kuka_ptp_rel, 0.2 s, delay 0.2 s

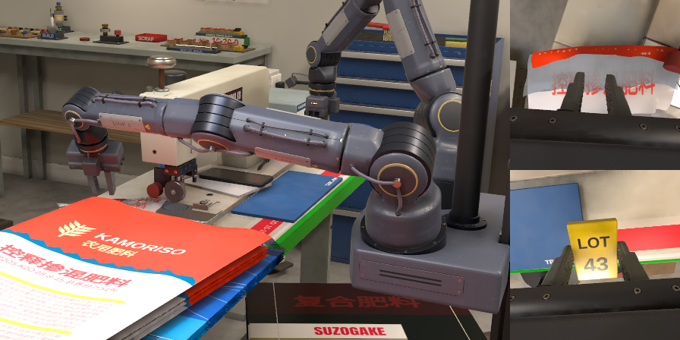R joints -28 30 -63 107 11 49 -36, 401 -366 95, 0 0 -100, 0 -100 0, 54. L joints 6 80 37 16 -30 80 -73, 730 137 57, 12 -44 -89, -96 -26 0, 26. Torso joints 428. Base. Camera -225 1556 586, 37 -89 -28, -92 -39 2

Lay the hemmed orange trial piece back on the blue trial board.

R: PTP_REL {A1 -0.08, A2 -0.03, A3 -0.04, A4 0.05, A5 -0.03, A6 -0.02, A7 0.04}
R: GRIP(45.4)
L: PTP_REL {A1 -1.93, A2 2.92, A3 -1.31, A4 -4.31, A5 -0.83, A6 0.20, A7 1.38}
